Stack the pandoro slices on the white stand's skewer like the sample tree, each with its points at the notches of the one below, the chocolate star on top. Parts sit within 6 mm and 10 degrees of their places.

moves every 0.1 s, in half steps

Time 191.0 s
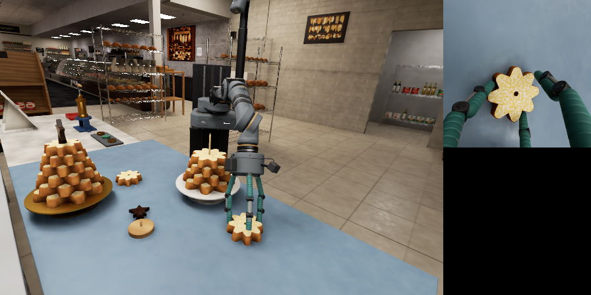C519 R526604387501589453502453412087e514521476

hold
hold
hold
hold
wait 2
R501500499500500500495
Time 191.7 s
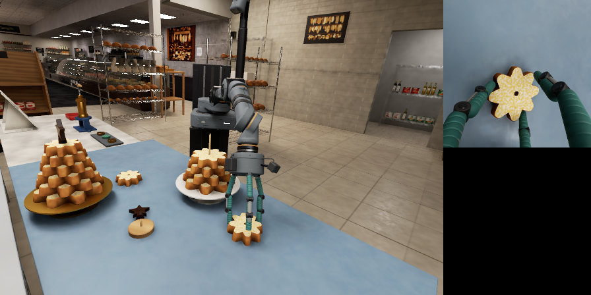C519 R526604387501588453502453412085e514521476

hold
hold
hold
R499498499500500500507
R499484499
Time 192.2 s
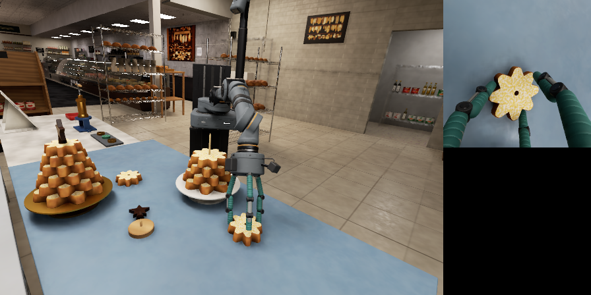C519 R526604386501589454503454411082e514521476

R500464500
R500444503
R497430506500498500500
R490424513500494500500
R483420523500490500500
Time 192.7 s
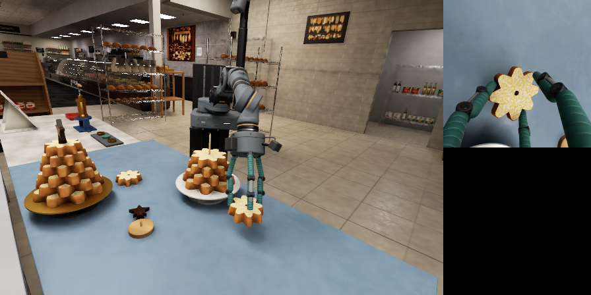C519 R525587388503588453505453412082e513511479

R476418538500486500500
R469418551503480500500
R465418558503478500500
R462420558503476500500
R464420560503476500500
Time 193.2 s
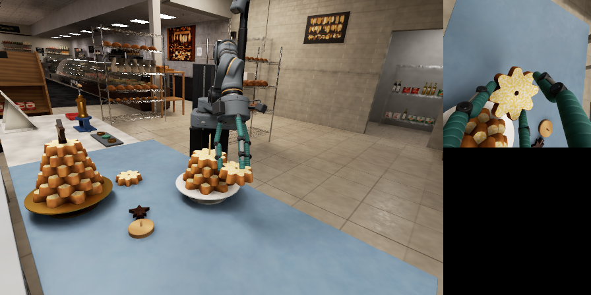C519 R516565402512588454523452415082e504488492

R464422560503476500500
R464422560503476500500
R464422560503476500500
R464428560503476500500
R464436560503476500500
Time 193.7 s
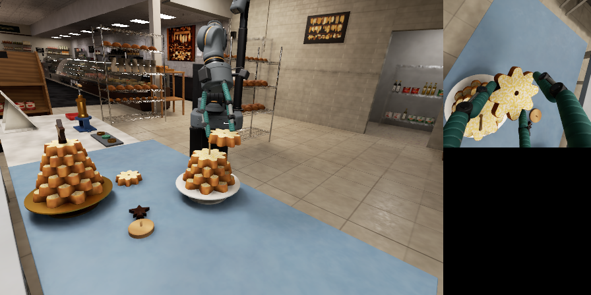C519 R507546417520588457539453421082e494474507

R462448561503474497500
R462462564503474497500
R462484561503474500500
R466504557503476500500
R473518544503482500500
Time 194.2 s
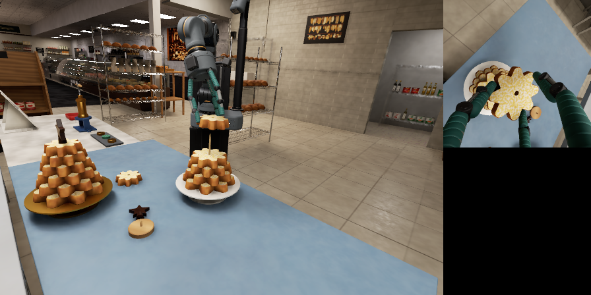C519 R498538433530588463556453432082e484469518

R482522530503488500500
R490514516
hold
R500500500500500500500
R500500500
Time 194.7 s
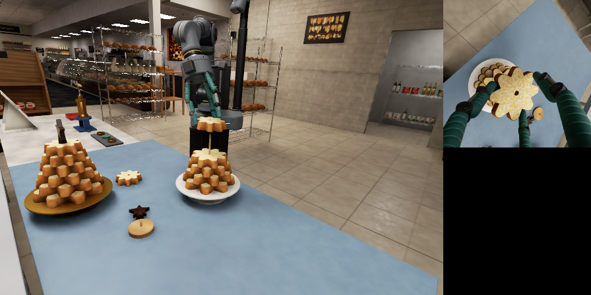C519 R495541437532588466560453435082e482468520

hold
hold
R503510500
R504520501501500501500
R504526501
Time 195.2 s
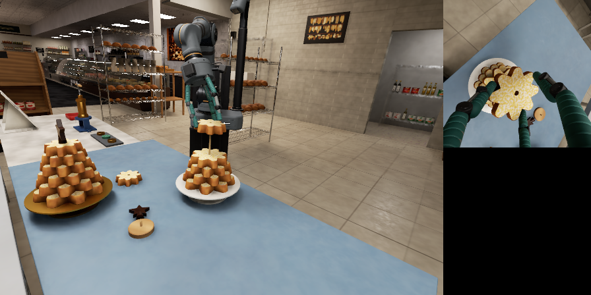C519 R496544437531589466560454435082e483468520

R503528500
R500528500
R499530501
R499538501
R500546500
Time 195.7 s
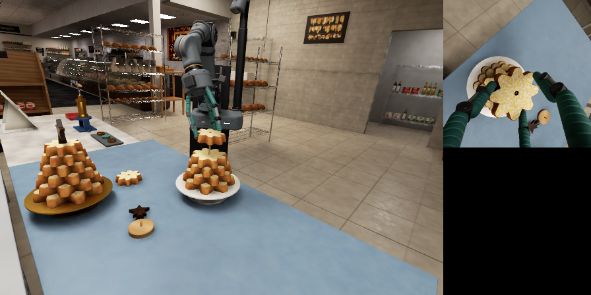C519 R496552437531589466560454435082e483469518

R500554500
R500554500
R499542501
R499526501
R500512503
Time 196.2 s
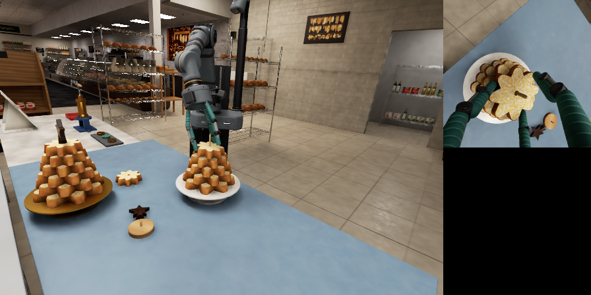C519 R495564437531589466560454435082e482471513

hold
hold
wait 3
R501500499
hold
hold
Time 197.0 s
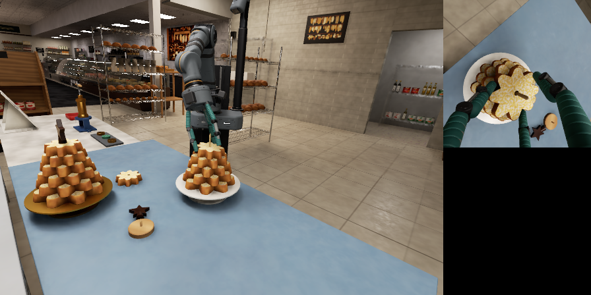C519 R496565437531589466560454435082e482471513

hold
R500498500500500500527
hold
hold
hold
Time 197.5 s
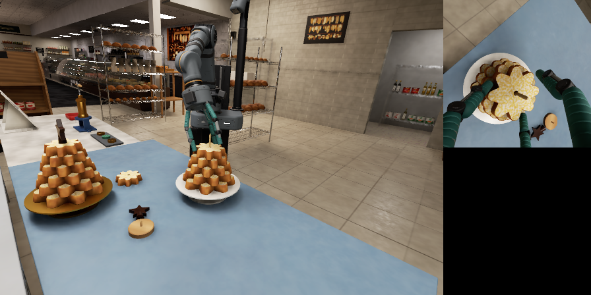C519 R496564437531589466560454435095e482471513

hold
hold
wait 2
R500498500
R497482503
R496464504
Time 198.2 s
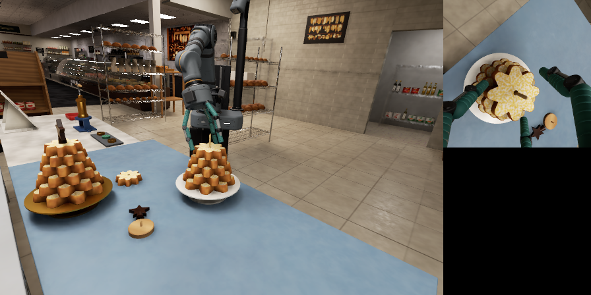C519 R496563438531589466560454435109e482470514

R493446507
R486438509
R459460513500506500500
R434492516503510500500
R418524518503514500500
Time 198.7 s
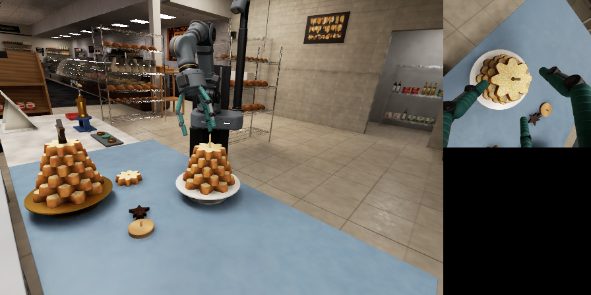C519 R487552441529589465558454432109e479468520

R412548515501516501500
R412556515501516501500
R411556516501516501500
R411556516501516501500
R411556516501516501500
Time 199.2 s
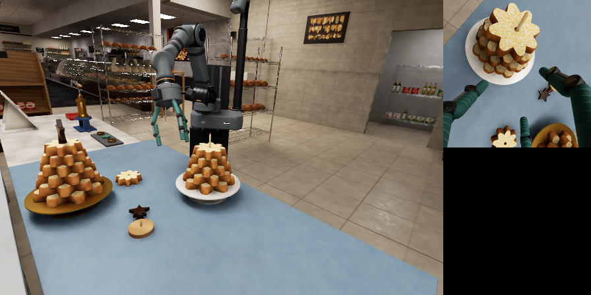C519 R465565444524590463548456424109e468470518

R411556516503516503500
R414554516503516503500
R412554518501516501500
R411556516501516501500
R410556515503516503500
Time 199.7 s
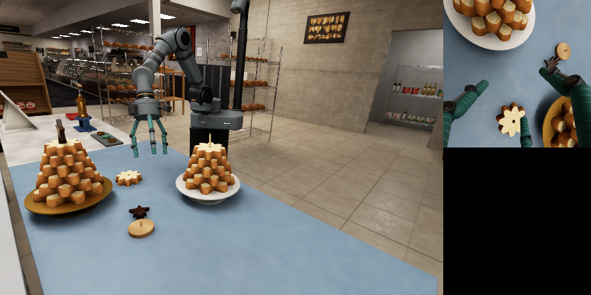C519 R441580449518590461537457417109e452476513

R412552515503516503500
R425546513501514501500
R435540512500512503500
R449532509500510503500
R463522506501508501500
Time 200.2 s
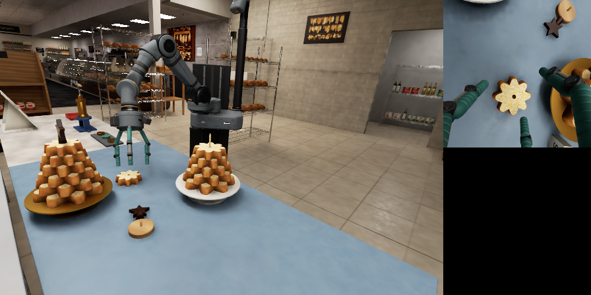C519 R419594452512591461525459412109e438484510

R482512504
hold
R500498500499500501500
hold
R500500500
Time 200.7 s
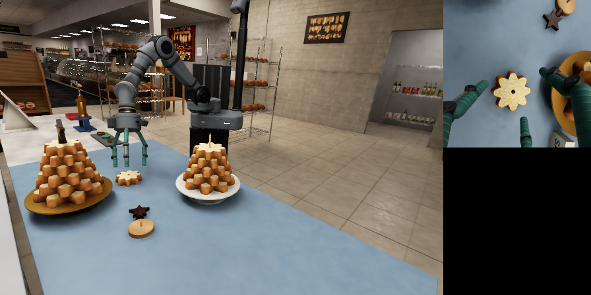C519 R417595453511591461524460412109e437485510

R499502499500500500488
R496510496
R493520493
R494528492
R497530492
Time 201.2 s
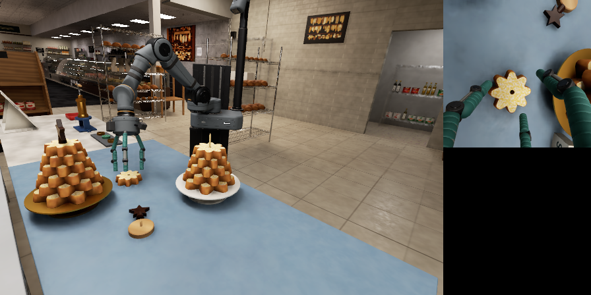C519 R415599452511592461524460412097e435488508

R500526494
R500524500
R500516500
hold
hold
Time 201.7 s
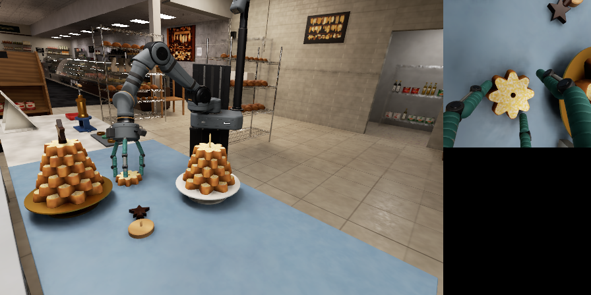C519 R415605451511591461524460412097e433491506

hold
R500500500500500500474
R500500500
hold
hold
hold
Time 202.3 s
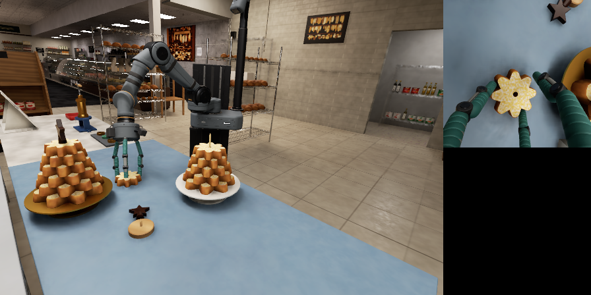C519 R415604451511591461524460412080e433491506

hold
hold
hold
hold
hold
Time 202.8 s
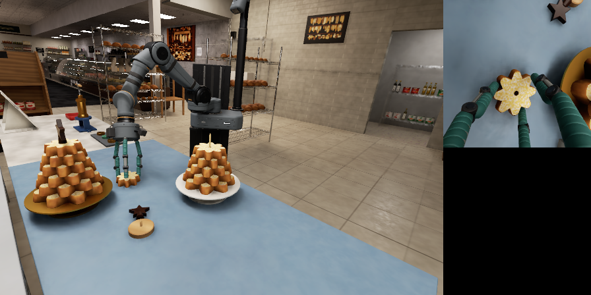C519 R415604451511592461524460412073e433491506

hold
hold
R500500500500500500495
hold
hold
hold
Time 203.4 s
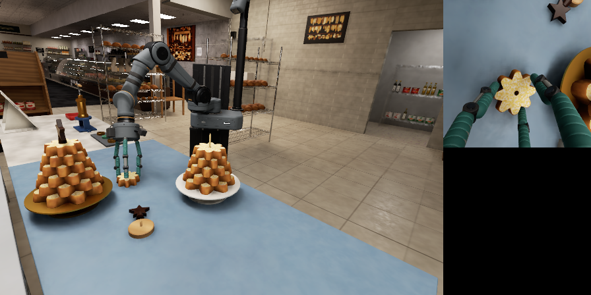C519 R415604451510592461524460412070e433491506

R500490500
R500474500
R501452499
R504436499
R513426498500504500500
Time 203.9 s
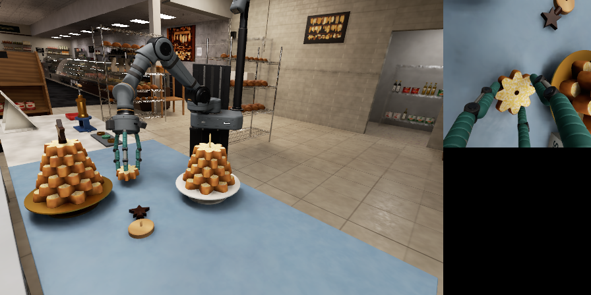C519 R416595451510591461524460412068e437485509

R527422496500508500500
R548422491500512500500
R568426488501516499500
R579428485501518499500
R582430485500518500500
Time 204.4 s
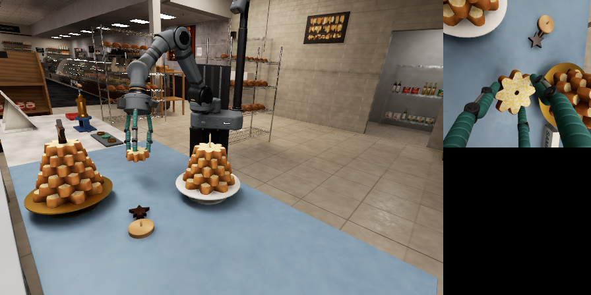C519 R430574449506591460513459409068e455473516

R583430484500520500500
R582430485500520500500
R582430485500520500500
R582430485501520499500
R582432485503520500500
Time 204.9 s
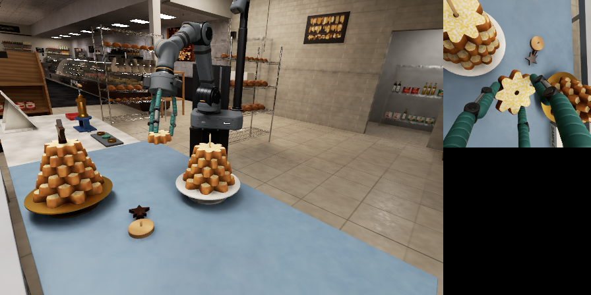C519 R452555445498591459495459409068e478467525

R580432484501520501500
R583432484500520500500
R585434485500520500500
R589444484500520500500
R593458482500522500500
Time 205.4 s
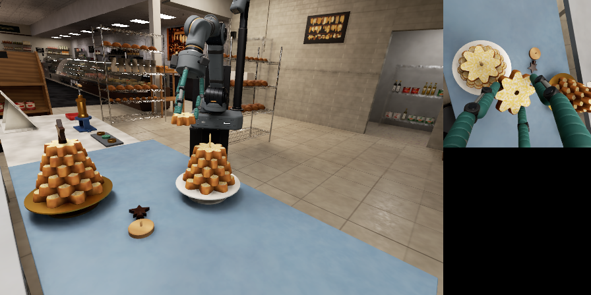C519 R475537441490592461478460411068e494466527

R588486482500522500500
R578518484499518501500
R562534488499514501500
R547530493499512499500
R530518496
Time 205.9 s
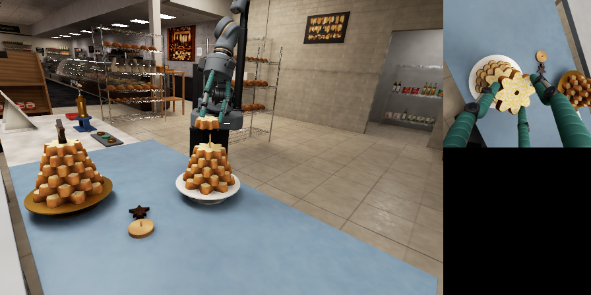C519 R495540438483591463463460416068e506468524

R510506499500502500500
hold
hold
R500500500
R500506500
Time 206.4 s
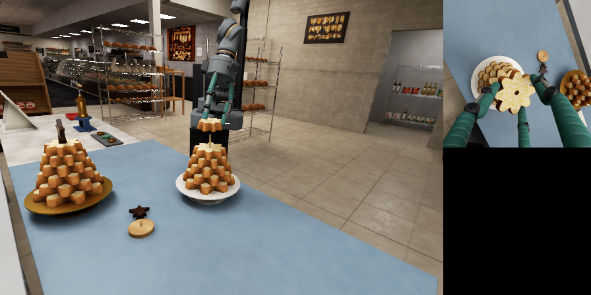C519 R496541438483591463463460417068e507469523

R503516500499502499500
R503522500497502500500
R501522501
R500520500
R500520500
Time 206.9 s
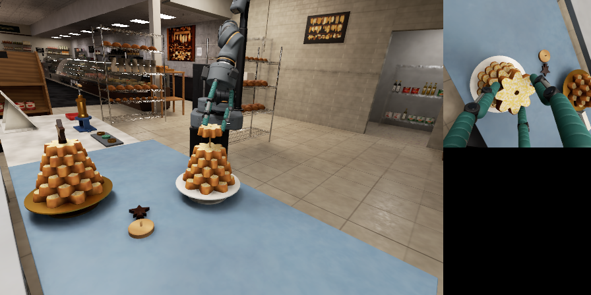C519 R496546437483591462462458417068e507469523

R500520500
R501520501
R500520500
R499520501
R500520500
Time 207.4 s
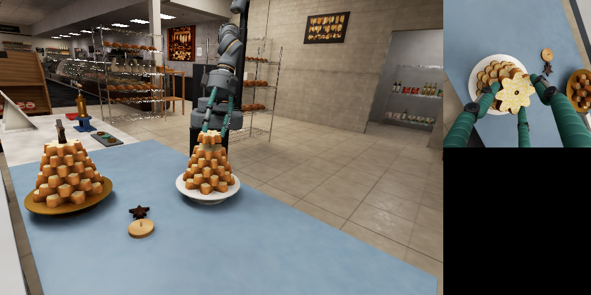C519 R496552437483591462462459417068e508470522

R501520501
R501520501
R500522500
R500516500
R500506500
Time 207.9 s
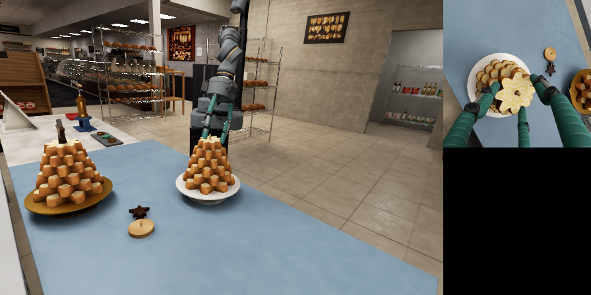C519 R496558437483591462462459417068e508470521

hold
hold
R500500500500500500525
hold
hold
hold
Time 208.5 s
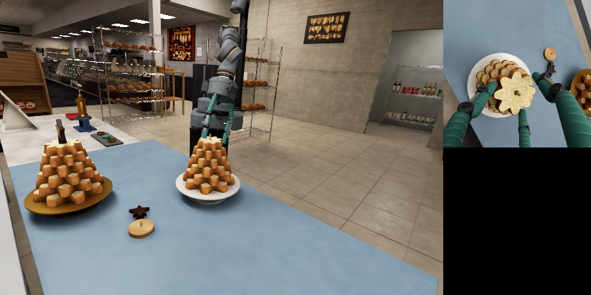C519 R496558437483591462462458417080e508470521

hold
hold
hold
hold
R500490503
R501472504
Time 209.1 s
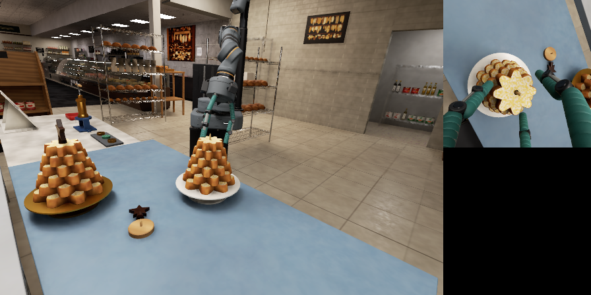C519 R496557438483591462462459417093e508470521

R500452506
R496434507
R476436493494498503500
R442454471489494506500
R415472453486492506500
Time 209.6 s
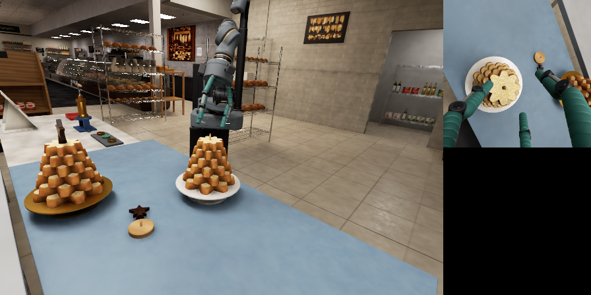C519 R491542436481589458465454419093e505468525

R405482443483492506500
R405494443482492507500
R408508446482492507500
R415530450483492506500
R423556455483492506500
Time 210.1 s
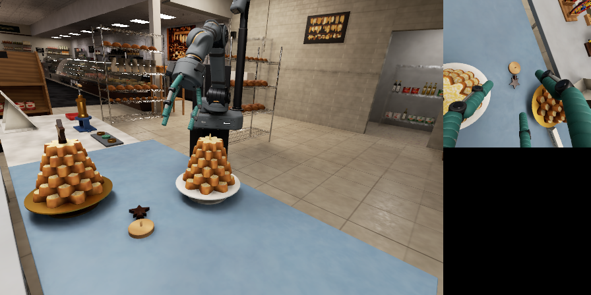C519 R465543421480580444474440424093e493470518

R438576464484494504500
R453590473489496503500
R467600479492496503500
R476606485493496501500
R480606489494498500500
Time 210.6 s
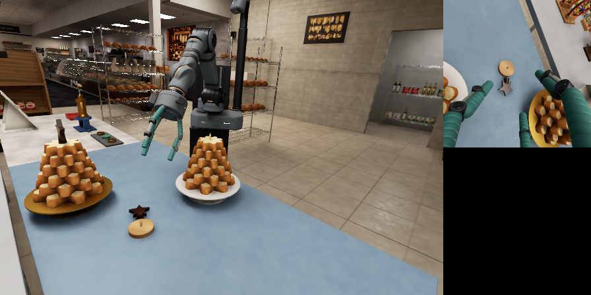C519 R453564414480574436479433429093e480476505

R479606490494498500500
R484600490
R487592490497498500500
R491574492497498500500
R493556496497498500500
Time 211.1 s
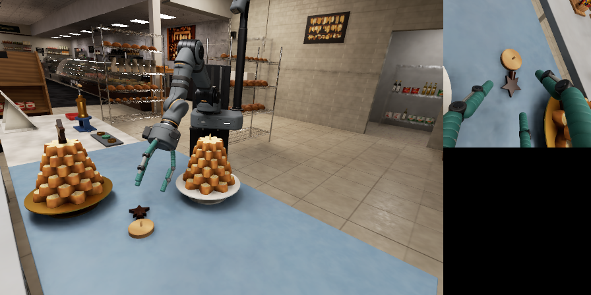C519 R447591411480572434480431431093e470489490

R497536497497498500500
R499516499
hold
hold
hold
hold
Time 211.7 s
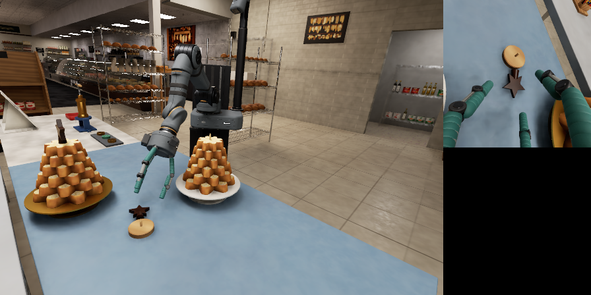C519 R447597410481571432481429432093e468493487

R496506490500500500463
R490514479
R487518473
R490518473
R494518480
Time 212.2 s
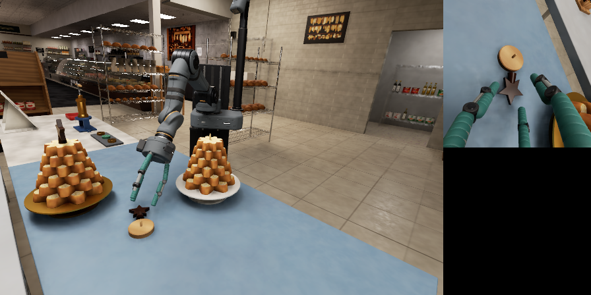C519 R444601405481571432481430432071e466498484

R496520487
R497522492
R497520492
hold
hold
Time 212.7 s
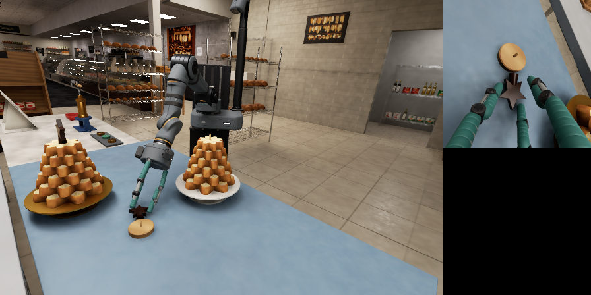C519 R443605402481571432481430432056e465502482

hold
hold
R500502500500500500478
hold
R500500500
hold
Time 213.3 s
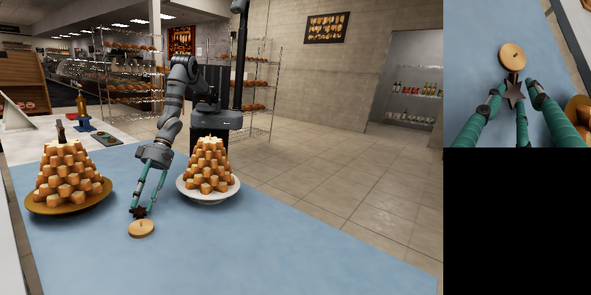C519 R443606402481571432481429432042e465503482

hold
hold
hold
hold
R500500517500490500507
R500500534500478500500
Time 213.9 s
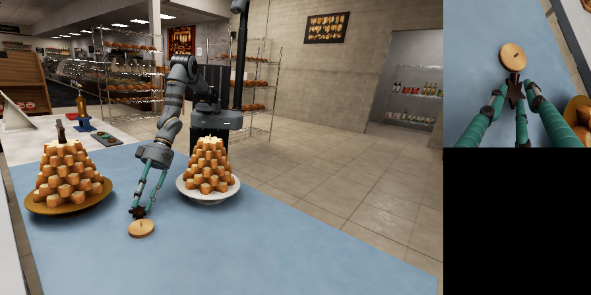C519 R444606404482571432483429431037e464502482

R502500547500468497500
R503498551500464497500
R507500555500462497500
R507500555500462497500
R506502557501462499500
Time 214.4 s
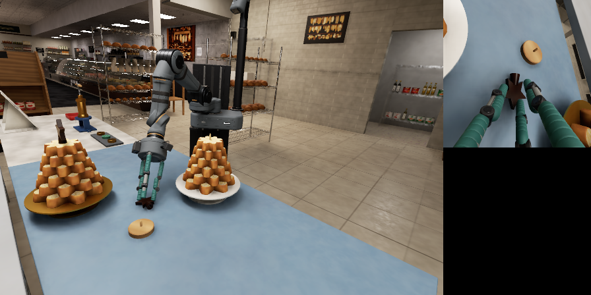C519 R444605416502571429503429429037e449498489

R505502555501462499500
R505500549500466497500
R505500544500472497500
R504500527501482499500
hold
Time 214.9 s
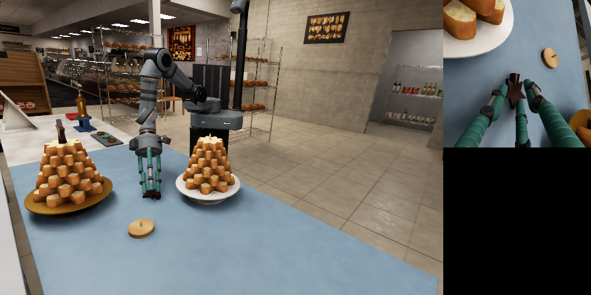C519 R445605429523571433523429433037e437497495

hold
R500500500
hold
R499500501500500500527
hold
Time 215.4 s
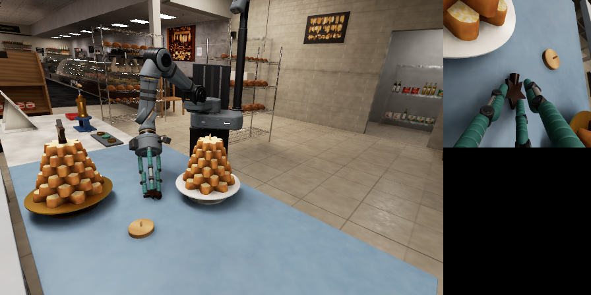C519 R445606429523571434523430433040e437497495

hold
hold
hold
hold
hold
